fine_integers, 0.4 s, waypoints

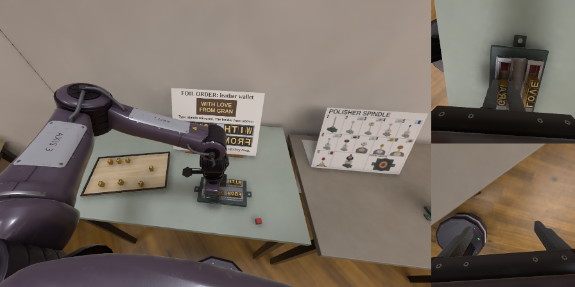R 223 -640 85, 0 0 -100, -39 -92 0, 110. L 396 75 57, 0 0 -100, 100 10 0, 16. Base. Head 11 49. Camera 131 13 654, 64 13 -75, 20 -98 0
22280,-64047,8547,-30758,6201,-61,11000,39622,7490,5699,21098,23245,68,1578,0,0,0,1990,8503

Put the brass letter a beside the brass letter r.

22304,-64045,8540,-30768,6201,-59,11000,39686,7484,5651,21111,23255,65,3078,3,5,0,1963,8502
